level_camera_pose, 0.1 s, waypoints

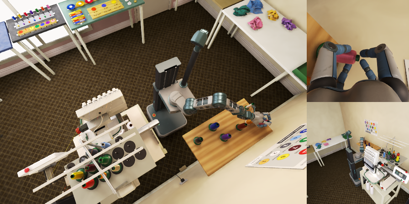R 985 1221 324, 95 24 -19, 3 -69 -73, 40, tips 0 -38 157, 21 0 151, 0 21 151, -40 0 157. Base. Camera 1338, 1 93 38, 100 -1 0
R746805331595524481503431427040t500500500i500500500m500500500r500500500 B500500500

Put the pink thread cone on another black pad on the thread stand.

R746800331595524481503431427025t500512497r520500493
